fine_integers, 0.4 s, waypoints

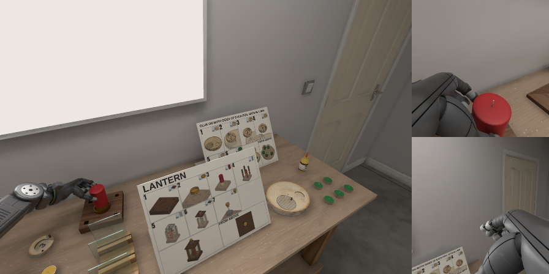R 508 -214 675, 37 69 -62, 92 -19 33, 81, tips 13 -10 103, 18 89 104, 3 89 105, -11 90 102, -24 88 86. L 468 590 113, 40 -58 -71, -82 -57 0, 29, tips 13 -10 105, 13 -65 105, 5 -38 53, -8 -35 47, -18 -35 43. Base. Head 20 31. Camera 138 32 663, 80 29 -52, 34 -94 0
50846,-21412,67491,-18862,-17932,-11948,8060,1255,-1028,10332,1775,8899,10427,331,8948,10526,-1055,8990,10218,-2363,8786,8575,46807,59000,11300,23197,-12116,9542,2861,1314,-1022,10468,1305,-6499,10525,536,-3786,5289,-806,-3524,4729,-1842,-3478,4266,0,0,0,3491,5464

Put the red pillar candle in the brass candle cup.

50832,-21418,67497,-18860,-17927,-11951,8060,1253,-1026,10332,1776,8898,10428,330,8947,10526,-1056,8989,10218,-2363,8785,8576,46218,59407,10715,22915,-11908,9810,1312,1505,-3019,10160,1494,-4602,10125,538,-3789,5283,-815,-3447,4809,-1798,-3487,4343,-11,12,0,3491,5461
